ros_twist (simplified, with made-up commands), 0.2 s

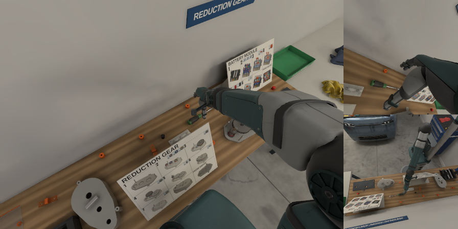R 337 476 264, 8 1 -100, 44 90 4, 96, tips 15 -12 123, 24 106 124, 6 106 125. Base. Head 53 58. Camera -15 228 842, 32 42 -85, 80 -60 0

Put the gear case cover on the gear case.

twist: {linear: {x: -0.002, y: 0.002, z: 0.001}, angular: {x: 0.00, y: 0.00, z: 0.00}}
gripper: {position: 0.096}
thumb: {thumb_x: 0.000, thumb_y: 0.000, thumb_z: 0.000}
index: {index_x: 0.000, index_y: 0.000, index_z: 0.000}
middle: {middle_x: 0.000, middle_y: 0.000, middle_z: 0.000}
cmd_vel: {linear: {x: -0.002, y: 0.000}, angular: {z: 0.20}}
head: {pan: 0.00, tilt: 0.00}
